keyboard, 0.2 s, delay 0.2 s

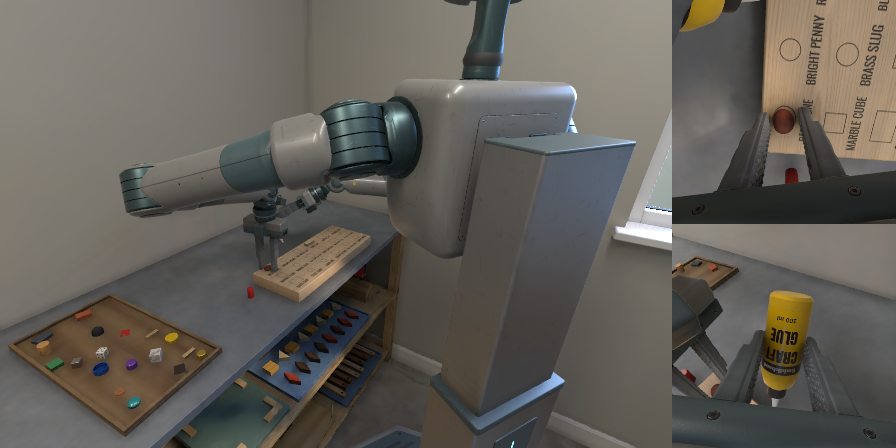R -211 459 1070, -85 50 -19, -5 27 96, 42. L -203 564 947, 0 100 0, 95 0 -33, 33. Base. Camera 614, 1 40 92, 100 -2 0

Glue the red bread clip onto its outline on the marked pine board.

R> x4 L> a3 r27 s8
